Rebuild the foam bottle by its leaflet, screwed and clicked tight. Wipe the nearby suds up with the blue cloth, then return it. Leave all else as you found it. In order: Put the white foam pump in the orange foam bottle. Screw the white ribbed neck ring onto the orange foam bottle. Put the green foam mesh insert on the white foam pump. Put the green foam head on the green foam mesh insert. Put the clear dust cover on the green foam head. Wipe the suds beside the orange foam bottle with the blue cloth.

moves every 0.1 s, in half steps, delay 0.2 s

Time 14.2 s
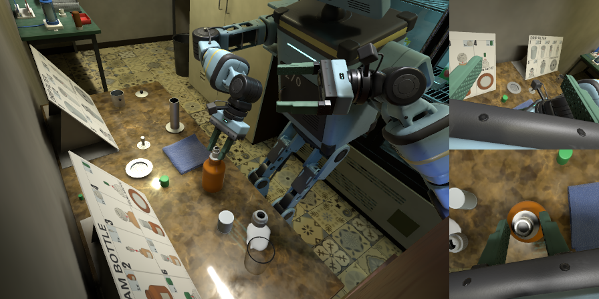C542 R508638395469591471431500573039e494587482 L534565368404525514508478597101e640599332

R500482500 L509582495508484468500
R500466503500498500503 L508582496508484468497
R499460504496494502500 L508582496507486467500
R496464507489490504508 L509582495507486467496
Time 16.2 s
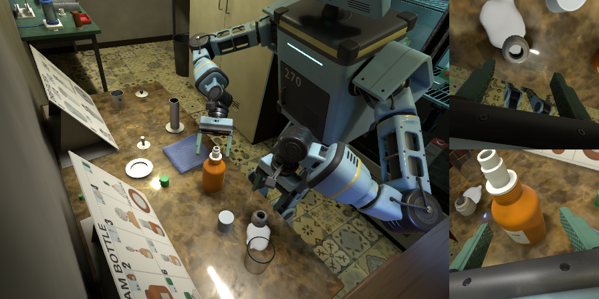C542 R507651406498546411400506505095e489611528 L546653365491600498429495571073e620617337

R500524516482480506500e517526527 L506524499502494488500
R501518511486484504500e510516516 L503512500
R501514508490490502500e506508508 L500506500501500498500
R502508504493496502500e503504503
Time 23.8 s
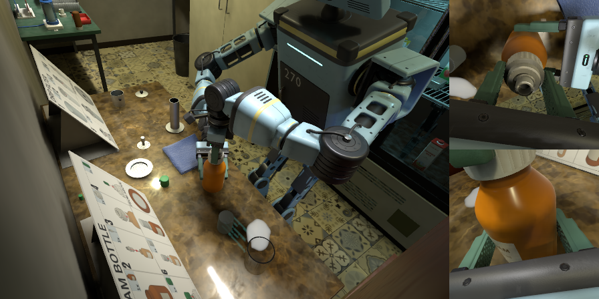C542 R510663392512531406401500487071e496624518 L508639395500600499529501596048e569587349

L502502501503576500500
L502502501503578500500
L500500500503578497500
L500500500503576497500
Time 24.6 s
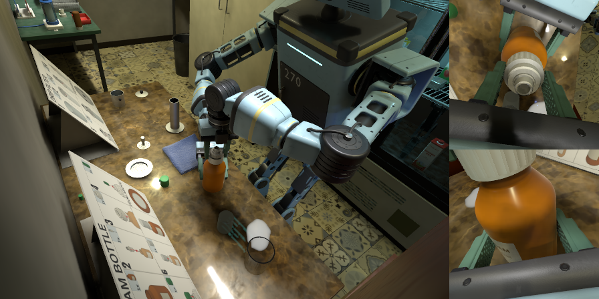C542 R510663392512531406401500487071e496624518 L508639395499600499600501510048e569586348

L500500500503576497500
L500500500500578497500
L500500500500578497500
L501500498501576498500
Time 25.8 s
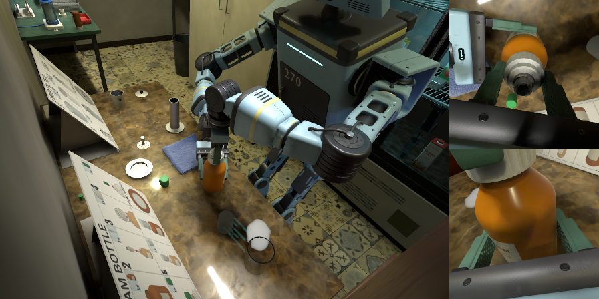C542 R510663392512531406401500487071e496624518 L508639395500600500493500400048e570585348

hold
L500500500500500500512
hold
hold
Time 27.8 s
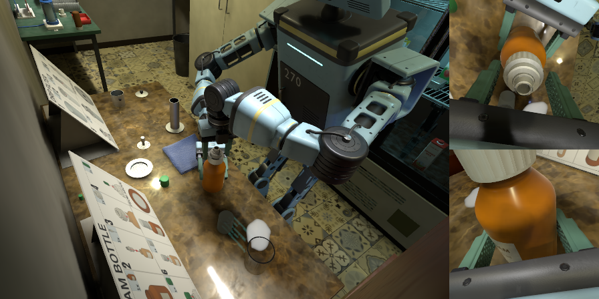C542 R510663392512531406401500487071e496624518 L508639395500600500588500548060e569587349

L500500500497402500500
L498500499497402500500
L499500502500400500500
L500500500500400500500e500500500
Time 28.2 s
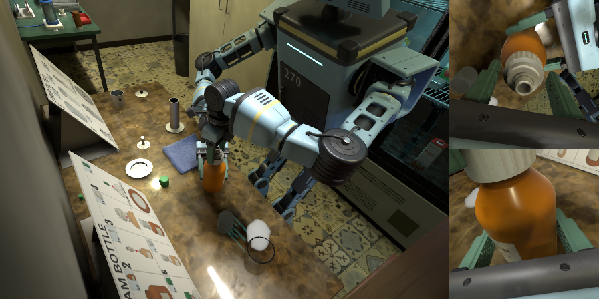C542 R510663392512531406401500487071e496624518 L508639395500600500531500595060e569589349

L500500500498400499500
L500500500498402499500
L500502500500400500500
L500500500499400502500
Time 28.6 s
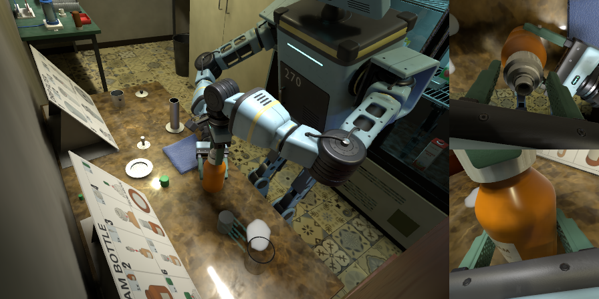C542 R510663392512531406401500487071e496624518 L508639395500600500456500590060e569590349

L500500500497400500500
L500500500498400499500
L500500500500402500500
L500500500500404500500
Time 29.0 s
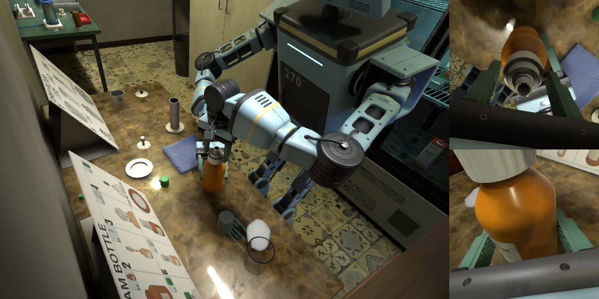C542 R510663392512531406401500487071e496624518 L508639395500600500403500526060e569592350

L501500498498434499500
L500500500
L499500502500496500500
L500500500500500500460
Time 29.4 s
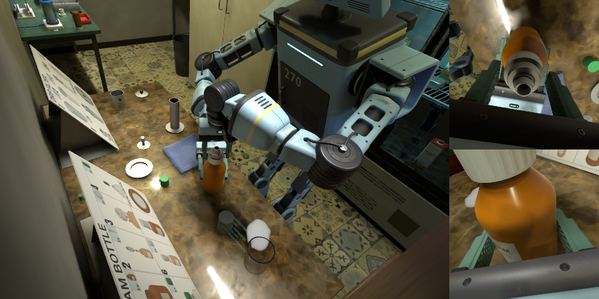C542 R510663392512531406401500487071e496624518 L508639395500600500401500487060e569593350

L500500500500500500460
L500500500500500500460
L500500500500500500490
L500500500500504500490
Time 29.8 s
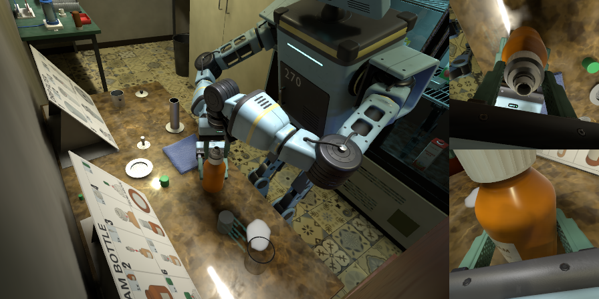C542 R510663392512531406401500487071e496624518 L508639395500600500401500487048e569593350

L500500500502538501490
L500500500502580501500
L500502500502600501500
L499502502502606501500e500486497
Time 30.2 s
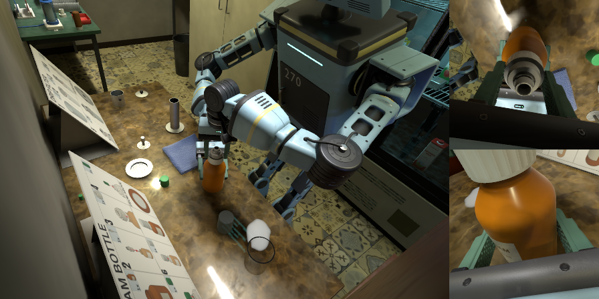C542 R510663392512531406401500487071e496624518 L508639395500600500404500527048e569592350

L499502502502606501500
L499502502503606500500
L499502502503606500500
L499502502503608500500
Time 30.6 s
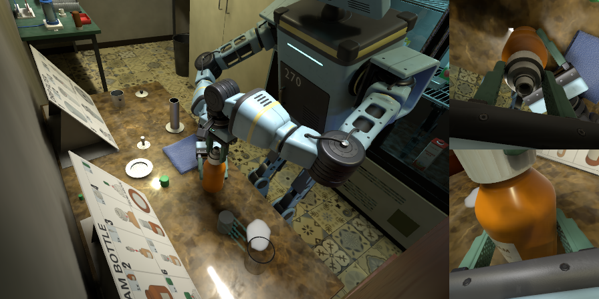C542 R510663392512531406401500487071e496624518 L508639395500600499444501583048e569590349

L499502502503608500500
L499504502503606500500
L500504503504606501500
L500504503504608498500
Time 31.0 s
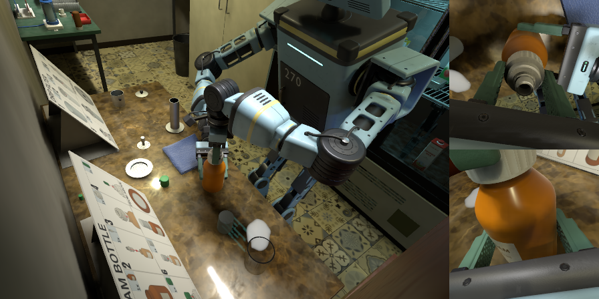C542 R510663392512531406401501487071e496624518 L508639395500600498522502597048e569589349

L500502503504608498500
L500504503504606498500
L502504501504606498500
L502504501503606497500
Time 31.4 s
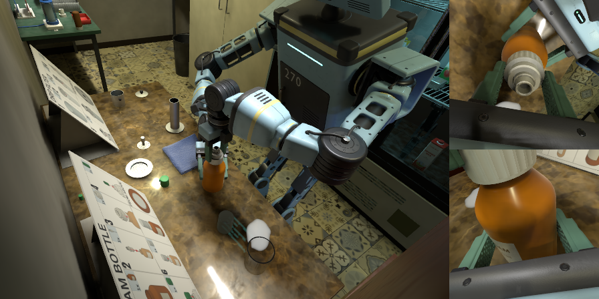C542 R510663392512531406401501487071e496624518 L508639395499600499586502550048e569588349

L502504501503608497500
L502504501503608497500e499490502
L502504501501608496500
L503504500501606496500
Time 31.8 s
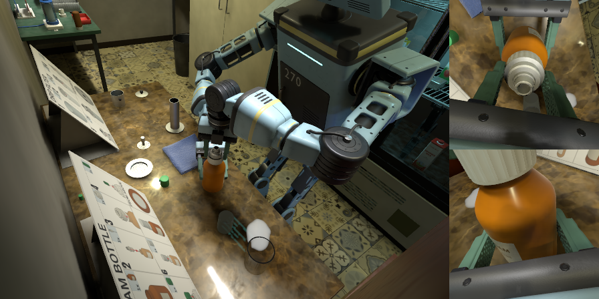C542 R510663392512531406401501487071e496624518 L508639395498600500596501472048e570586348

L503504500500606497500
L503504500500606497500
L501502498500606497500
L501502498498608499500
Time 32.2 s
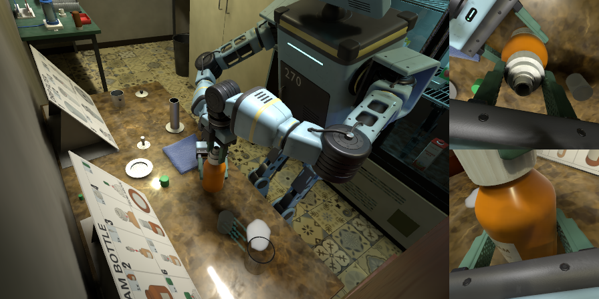C542 R510663392512530406401500487071e497624518 L508639395499600501545501411048e570585348

L501502498498606499500
L501502498498604499500
L500502500498570499500
L500502500500528500500
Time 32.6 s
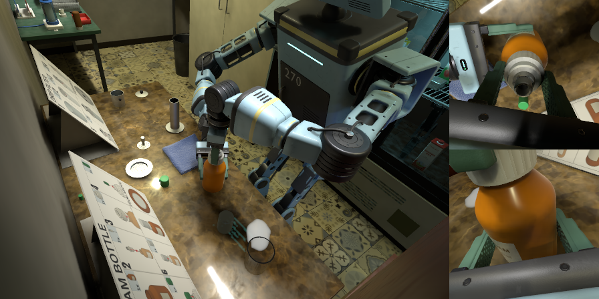C542 R510663392512531406401500487071e497624518 L508639395500600500467500406048e570585348

hold
hold
L500502500498498499512
hold
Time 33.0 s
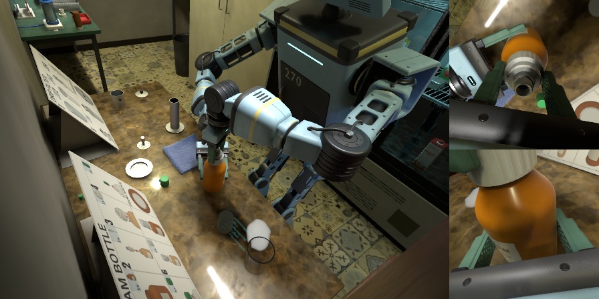C542 R510663392512531406401500487071e496624518 L508639395500600500455500411048e569585349

L500502500499500502500
hold
L500500500500498500500
L500500500500464500500
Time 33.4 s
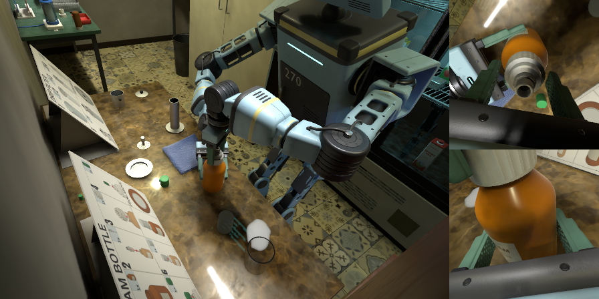C542 R510663392512531406401500487071e496624518 L508640395500600500456500410060e569585349

L500500500500422500500
L501500498500400500500
L500498497500396500500e498498499
L500498500498396499500
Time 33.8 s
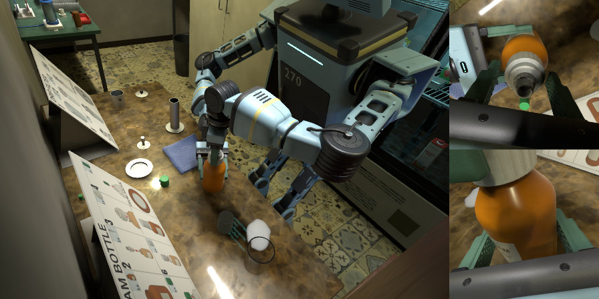C542 R510663392512531406401500487071e496624518 L508640395500600500503500400060e570585349

L500498500498396499500
L499498502499394502500
L500500500499396502500
L500502500500396500500
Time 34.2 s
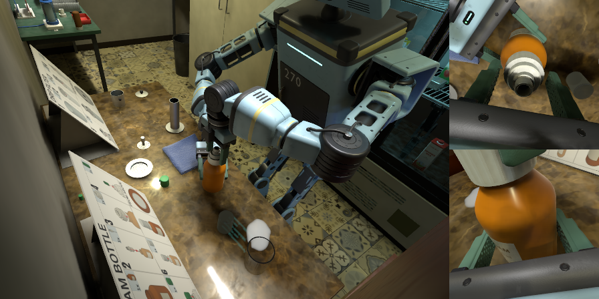C542 R510663392512531406401500487071e496624518 L508639395500600500574500433060e569586349

L500500500500396500500
L500500500498396499500
L500500500498394499500
L499500502500394500500e500500500
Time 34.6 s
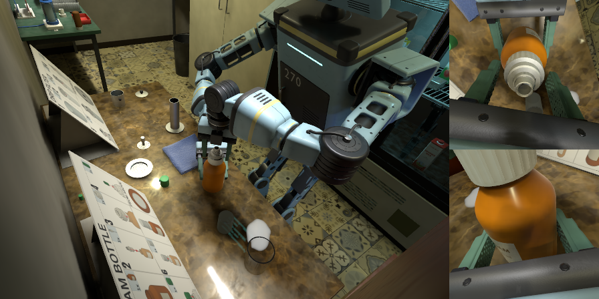C542 R510663392512531406401500487071e496624518 L508639395500600500600500506060e569587349

L499500502499396502500
L500500500497396500500
L500500500500396500500
L500500500500394500500
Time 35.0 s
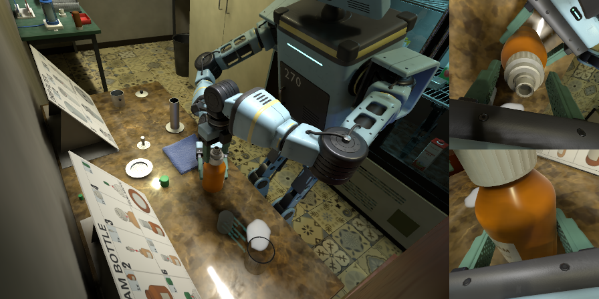C542 R510663392512531406401500487071e496624518 L508639395500600500565500576060e569588349

L500500500498396499500
L500500500497396500500
L500502500499396502500
L500502500500394500500
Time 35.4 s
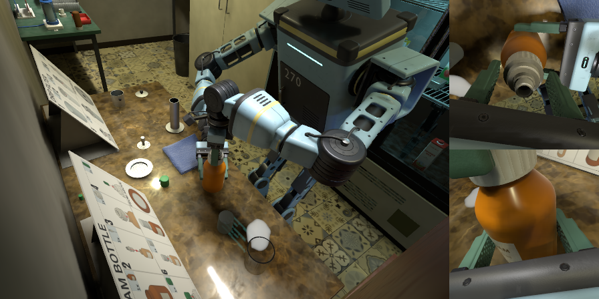C542 R510663392512531406401500487071e496624518 L508639395500600500491500600060e569589349

L500500500498394499500
L500498500498396499500e499500502
L500500500500396500500
L500500497499396502500
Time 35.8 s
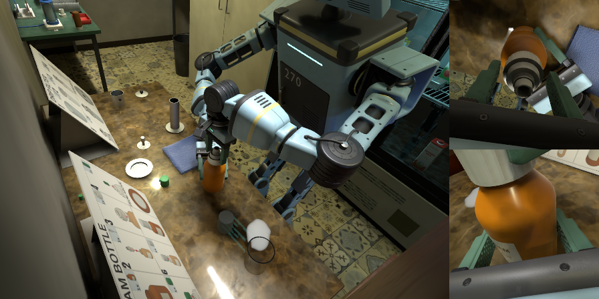C542 R510663392512531406401500487071e496624518 L508639395500600500422500562060e569591349

L501502498498396499500
L500500500498396499500
L500500500498398499500
L500500500500430500500
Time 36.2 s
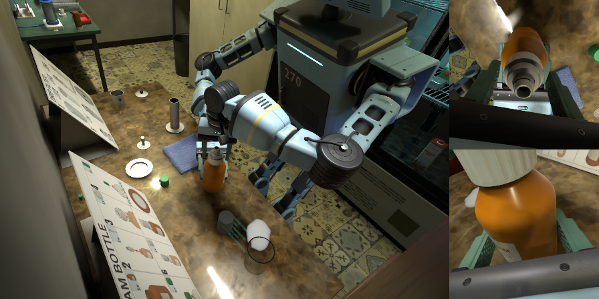C542 R510663392512531406401500487071e496624518 L508639395500600500401500487060e570593350

hold
L500500500500496500500
L502500501500500500460
L502500501500500500460
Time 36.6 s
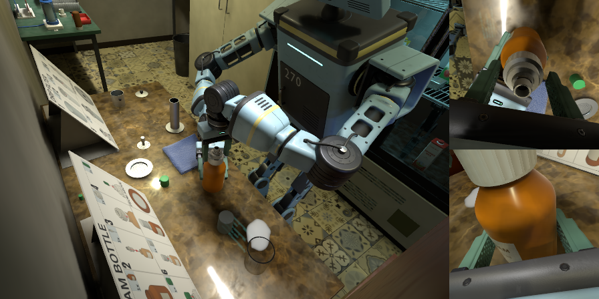C542 R510663392512531406401500487071e496624518 L508639395500600500410500457060e570594350

L500500500500500500460
L498500499500500500490
L500500500500504500490
L500500500500534500490
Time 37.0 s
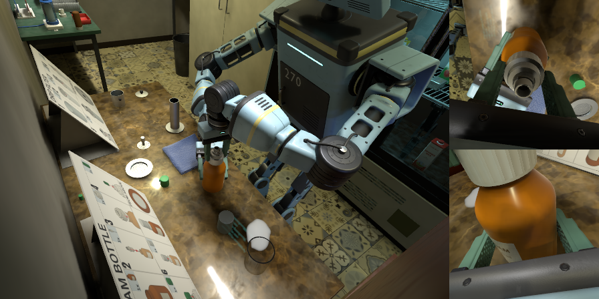C542 R510663392512531406401500487071e496624518 L508639395500600500410500457048e570594350

L500502500500570500500
L500502500500590500500
L500502500502594501500
L500502500502596501500
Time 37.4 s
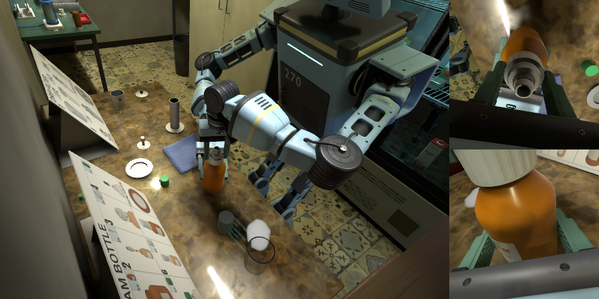C542 R510663392512531406401500487071e496624518 L508639395500600500400500501048e570593350

L499502502502596501500
L499502502501594498500
L499504502503594500500e498488499
L500504500503596500500
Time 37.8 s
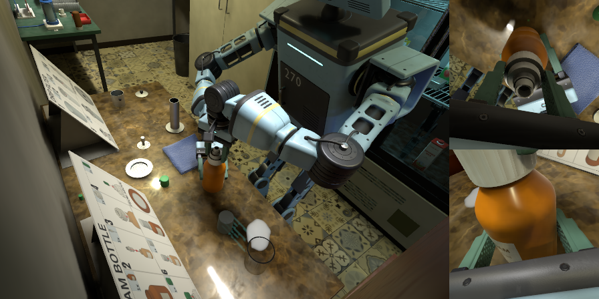C542 R510663392512531406401500487071e496624518 L508639395500600499426501567048e569591350

L500504500502596501500
L499504502503596500500
L499502502503594500500
L500502500503594500500
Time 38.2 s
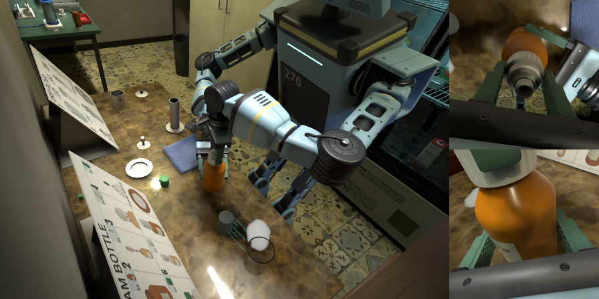C542 R510663392512531406401500487071e496624518 L508639395500600499490501599048e569589349

L502504501503594500500
L502504501503576500500
L500502500504554498500
L500502500504540498500
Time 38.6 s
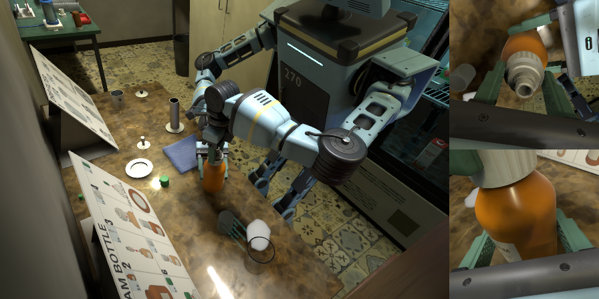C542 R510663392512531406401500487071e496624518 L508640395499600498553502585048e569588349

L502504501503538497500
L502504501501538498500
L502504501503538497500
L502502501503530497500
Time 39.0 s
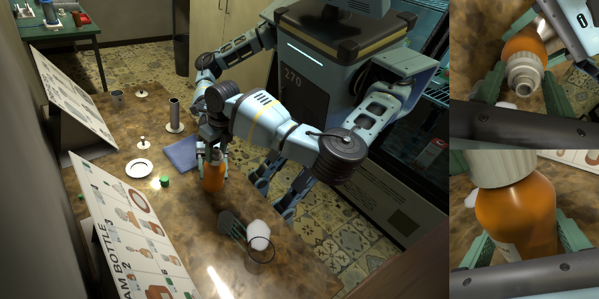C542 R510663392512531406401501488071e497625518 L508640395499600499576502565048e569588349

L502502501503520497500
L502502501503516497500
R500500500500500500500 L500500500500496500500
hold
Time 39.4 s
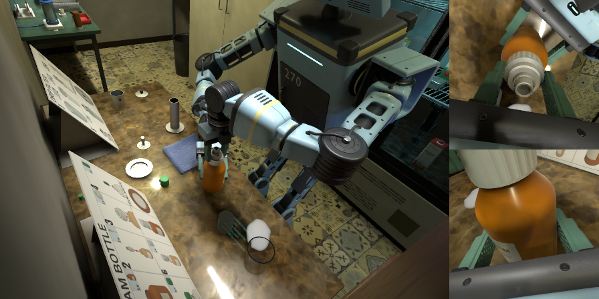C542 R510663392511531406401501488071e497625518 L508640395499600499585501552048e569588349

hold
hold
hold
R500500500500502500527 L500500500500498500517
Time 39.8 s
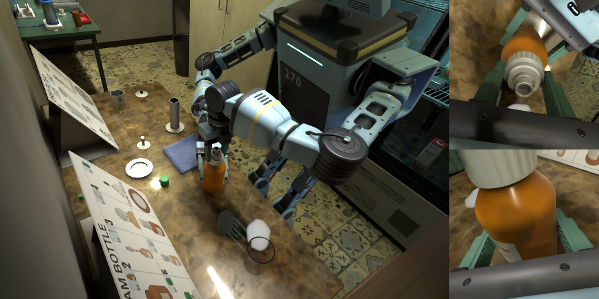C542 R510663392512531406401501488071e496624518 L508640395499600499583501555048e569588349

hold
hold
hold
hold
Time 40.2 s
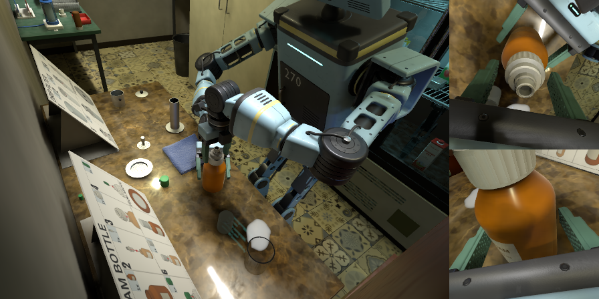C542 R510663392511531406401501488098e497625518 L508640395499600499583501556065e569588349

hold
R498498506 L500494500
R496492523 L500476500
R493484543 L500452497
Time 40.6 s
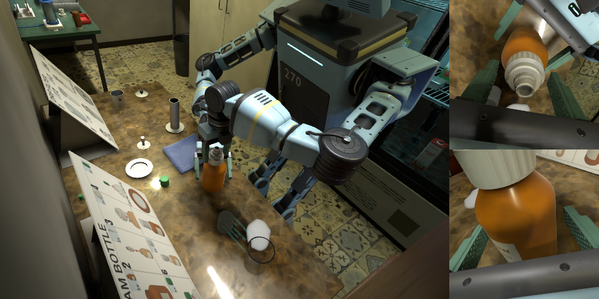C542 R510663392511531406401501488098e497625519 L508639395499600499583501556065e569587349

R488474568e492484569 L505430491
R483468574503504500493e500488578 L507428488502494501500
R480470559508516496500e518512567 L505456491503480505500
R477476541514526493491e530532548 L501484496504470508500
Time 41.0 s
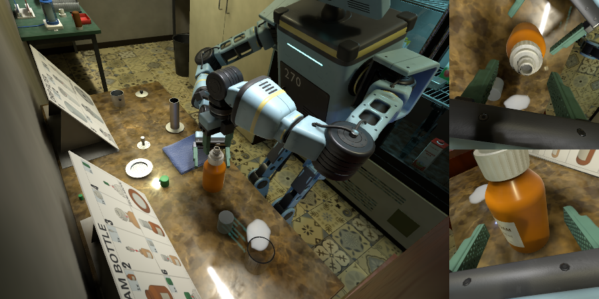C542 R507657406510532406401501490093e496623533 L509626394498600499582502557065e570581347

R471476535518530491500e530532533 L499496494502466510500
R466472534518530491493e521520522 L499494494504464511500
R468472533516532493500e513510513 L499492494505464509500
R468472533516532493492e505504507 L499494494505466509500
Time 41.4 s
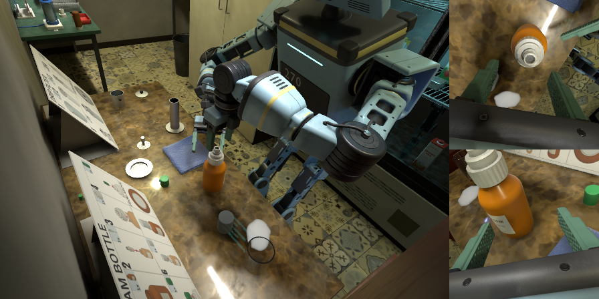C542 R500651414492543410401507511077e501628541 L509623393491600501565505576065e574581345

R468470533516532493500e497498500 L499494494504466511500
R469472534518532491493 L502496494504466508500
R466468534516530493500 L502494494505466509500
R469470534516530493493 L501494493504466511500
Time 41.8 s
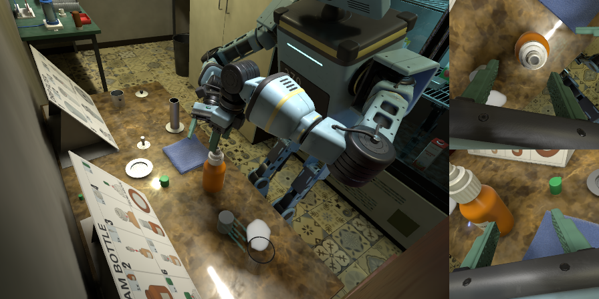C542 R493645422474555421407509536062e501628541 L509622391483599501542506591065e577581342

R469472534518532491500 L502494491504466511500
R469470534518532491492 L502494491505466509500
R471470535518530494500 L502496491505466509500
R469470537518530494493 L502496491504466508500
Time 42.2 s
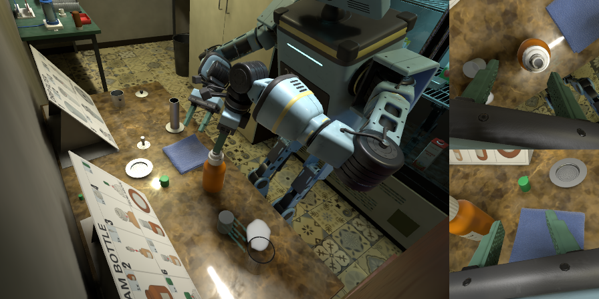C542 R486638430461566436419508558047e498625538 L510620390475597499516505599065e580582340

R469470537518532491500 L502494491504466508500
R472472534516530493496 L502494491502468510503
R479476529515524494500 L502496491504472508500
R485482521511518496500e486476483 L502498494503478505500
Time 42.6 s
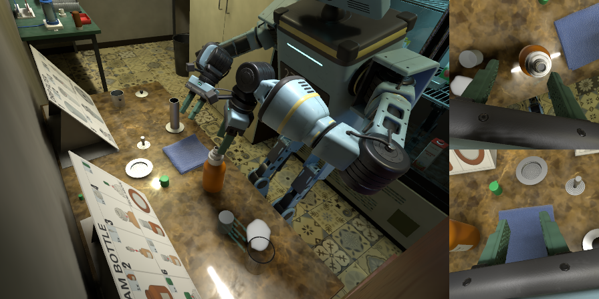C542 R479632438452576456435503576036e494620532 L510619388469595495490502599067e582582339

R489490514505512497500e487476494 L500498497502488504500
R494496508504506498500e490482500 L498500499500494503500
L500500500
R500498500
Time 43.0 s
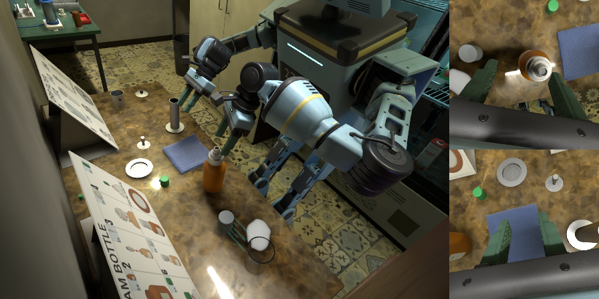C542 R477629441450579465443500582036e491616530 L510619387466594493479500598068e583583338

hold
hold
B501500503
B507500514
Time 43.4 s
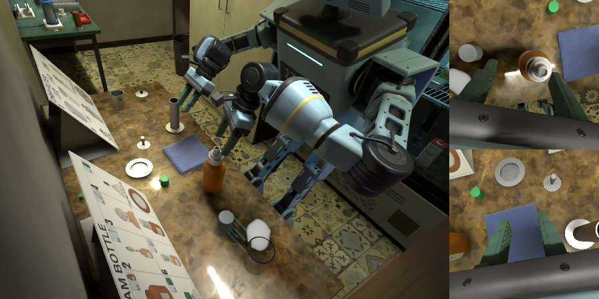C542 R477629441450579465443500582036e491615530 L510619387466594493479500598068e583583338

B515499532
B522499548
B526500558
B528500561
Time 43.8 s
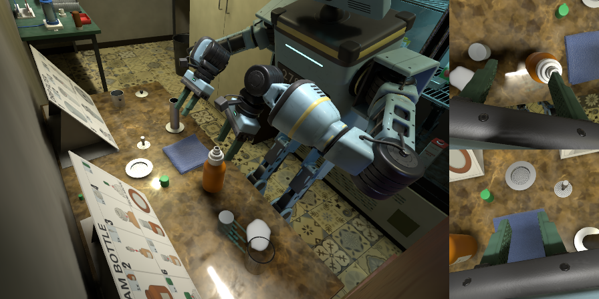C542 R475629424454579460434500575036e481615518 L514619374467594489468500595068e590583335

B526500557
B521499546
B513499530
B505500512
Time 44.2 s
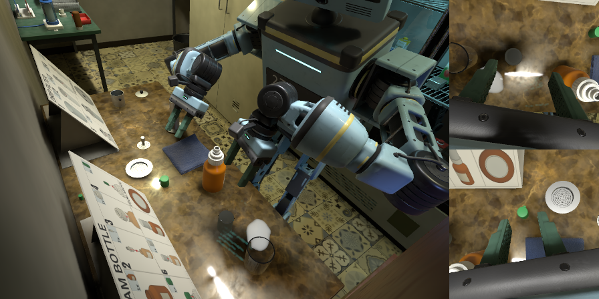C542 R474629401461579454424500565036e466615490 L521619356469594484454500589068e604583329

hold
hold
hold
hold
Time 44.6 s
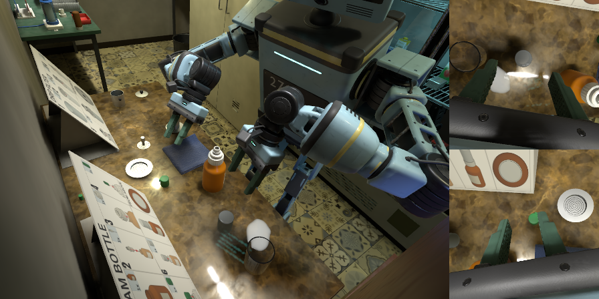C542 R475629398461579453422500563036e464615487 L522619355470594484453500588068e606583328

hold
hold
hold
R491516501500502500500
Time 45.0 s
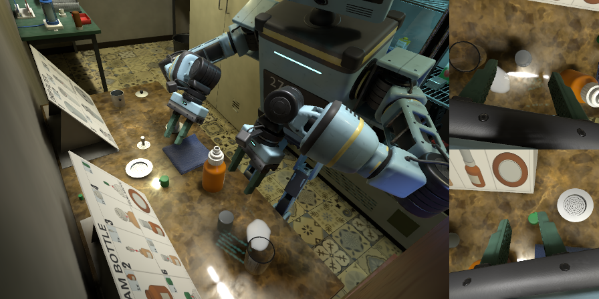C542 R475629398461579453422500563036e464615487 L522619354470594484453500588068e606583328

R476532500
R452540494498504501500
R429538488497508502500
R416524480497508502500
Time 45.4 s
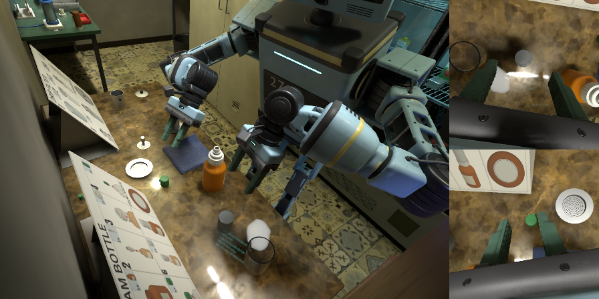C542 R469634397460579453424500564036e464617490 L522619354470594484453500588068e606583328

R406506472498508504500
R404498469499508503500
R404500466498508501500
R406506465497508502500
